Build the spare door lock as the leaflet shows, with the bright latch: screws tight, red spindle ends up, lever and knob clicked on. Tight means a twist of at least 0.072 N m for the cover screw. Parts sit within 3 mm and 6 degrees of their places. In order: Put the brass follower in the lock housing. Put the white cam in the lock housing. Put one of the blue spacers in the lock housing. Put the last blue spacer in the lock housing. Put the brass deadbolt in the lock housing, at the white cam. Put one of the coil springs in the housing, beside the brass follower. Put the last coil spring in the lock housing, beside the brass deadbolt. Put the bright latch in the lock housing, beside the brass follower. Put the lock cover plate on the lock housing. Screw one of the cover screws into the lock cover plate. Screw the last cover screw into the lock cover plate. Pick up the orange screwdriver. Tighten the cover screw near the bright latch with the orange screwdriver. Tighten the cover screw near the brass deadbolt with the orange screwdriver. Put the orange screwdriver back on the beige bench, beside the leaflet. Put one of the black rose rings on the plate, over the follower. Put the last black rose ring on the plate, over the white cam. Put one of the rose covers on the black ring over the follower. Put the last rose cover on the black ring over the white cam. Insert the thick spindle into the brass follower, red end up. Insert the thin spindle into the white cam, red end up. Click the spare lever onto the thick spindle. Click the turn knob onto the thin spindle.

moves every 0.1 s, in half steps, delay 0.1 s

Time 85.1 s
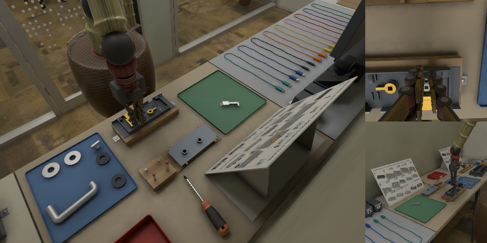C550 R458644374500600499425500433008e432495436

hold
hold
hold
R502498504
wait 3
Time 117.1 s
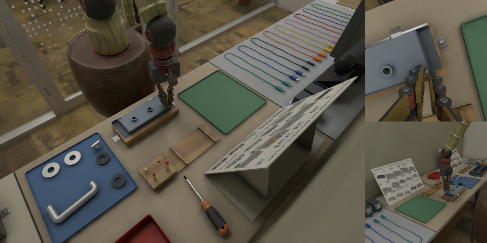C550 R484644395500600500591500541007e442493445

R494500503
hold
R494500500
R496500499
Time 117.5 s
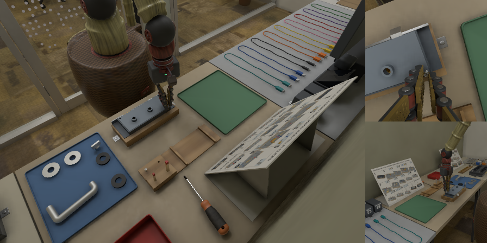C550 R484644395500600500591500541007e441493445

R499500499
R500498500
R500498503
R500500503
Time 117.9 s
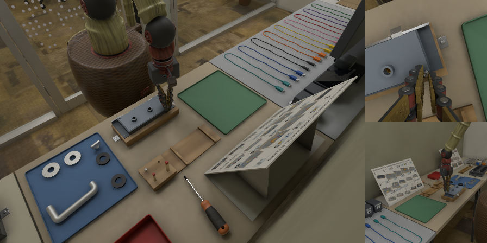C550 R483645394500600500591500541007e442494444

hold
hold
hold
hold
R499504501
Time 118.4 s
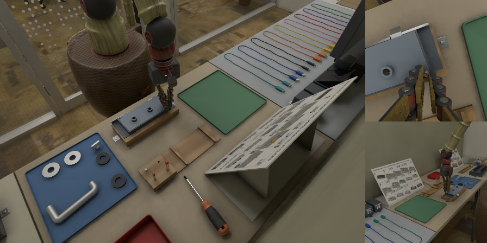C550 R484645394500600500591500541007e442494444

R499508501499508499500
R497508500499550499500
R493502499499594499500
R492502500500616500500
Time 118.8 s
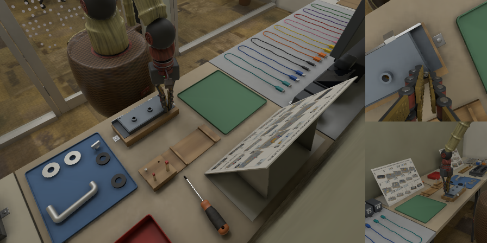C550 R483646394501600499600499508007e442494444

R492502500500620500500
R492502503500620500500
R493502505500620500500
R493502505500620500500
